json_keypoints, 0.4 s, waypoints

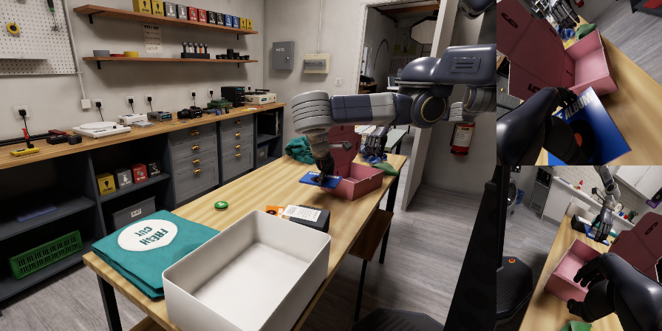R 443 -222 938, -21 19 -96, -14 96 23, 30, tips 15 24 125, 21 69 126, 4 69 126, -12 70 122, -28 72 109. L 406 173 911, 1 0 -100, -45 89 0, 96, tips 15 22 118, 21 -113 120, 4 -113 123, -12 -112 119, -28 -104 102. Base. Camera -311 983 1336, 80 -50 -33, -53 -85 -1
{"right": {"points": [468.1, -245.3, 1053.1, 446.7, -246.1, 932.4, 439.6, -198.0, 943.7], "thumb": [15.2, 24.3, 124.5], "index": [21.4, 69.0, 125.8], "middle": [3.8, 69.3, 125.6], "ring": [-12.3, 69.5, 121.6], "little": [-27.6, 71.7, 109.4]}, "left": {"points": [405.2, 172.8, 1030.9, 380.1, 225.1, 910.8, 431.8, 121.3, 910.9], "thumb": [15.3, 21.9, 117.8], "index": [21.2, -113.1, 119.9], "middle": [4.0, -112.7, 123.1], "ring": [-12.3, -112.5, 118.9], "little": [-28.1, -104.2, 102.3]}, "base": [0.0, 0.0, 0.000]}

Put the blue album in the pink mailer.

{"right": {"points": [467.9, -245.4, 1052.2, 446.5, -246.3, 931.5, 439.4, -198.0, 942.8], "thumb": [15.5, 24.5, 124.7], "index": [20.6, 69.3, 126.0], "middle": [3.8, 69.4, 125.6], "ring": [-12.3, 68.9, 121.6], "little": [-28.1, 71.7, 109.4]}, "left": {"points": [400.8, 97.8, 1029.8, 388.9, 154.4, 909.7, 412.5, 40.8, 909.8], "thumb": [13.3, 13.9, 119.8], "index": [21.1, -103.8, 123.1], "middle": [4.1, -102.2, 124.9], "ring": [-12.3, -106.5, 120.9], "little": [-28.1, -104.4, 102.4]}}
